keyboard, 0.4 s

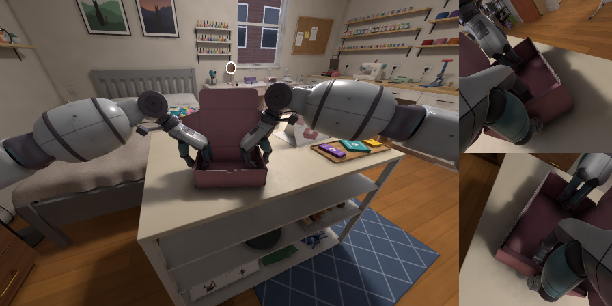R 113 348 474, 29 96 1, -96 29 -1, 4, tips 21 43 152, 31 66 150, 6 68 149. L -120 347 463, 1 100 1, -100 1 -2, 3, tips 21 -50 150, 29 -73 153, 6 -74 153. Base. Head 1 32. Camera 1182, 0 53 85, 100 0 0

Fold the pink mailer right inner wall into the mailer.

R> d1 j5 x4 L> x3
